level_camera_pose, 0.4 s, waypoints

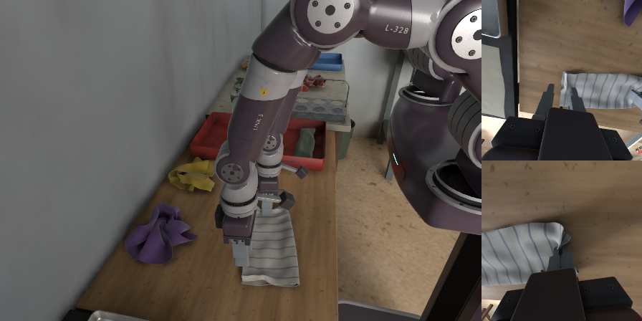R 62 626 709, -1 100 -7, 3 7 100, 5. L -3 535 474, 5 100 -1, 17 0 99, 31. Base. Camera 1419, -1 55 84, 100 2 0
R515656427499600493503507600005 L499634368505600499517500599031 B500500500

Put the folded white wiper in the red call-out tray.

R515656427499600493503507600006
